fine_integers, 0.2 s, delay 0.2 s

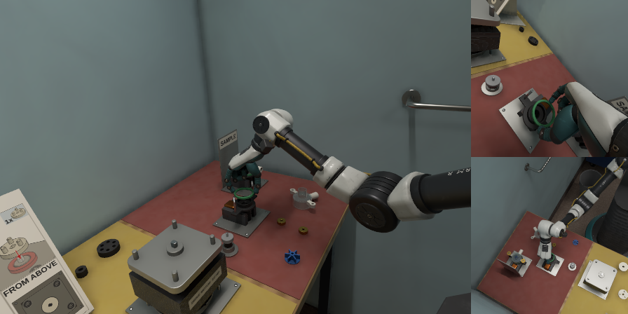R 639 -346 102, -3 1 -100, 93 36 -3, 36, tips 15 12 123, 15 81 122, 6 45 63, -10 43 56, -22 42 51. Base. Camera 232 261 526, 53 -75 -40, -83 -55 -7
63921,-34590,10177,-17583,-25656,155,3599,1538,1156,12337,1538,8056,12245,603,4455,6299,-1018,4317,5595,-2196,4178,5074,0,0,0

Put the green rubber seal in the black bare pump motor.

63741,-34334,9665,-17684,-25565,151,2086,1540,1684,12303,1531,7620,12153,604,4435,6310,-1020,4303,5520,-2142,4132,5070,1,-7,-3
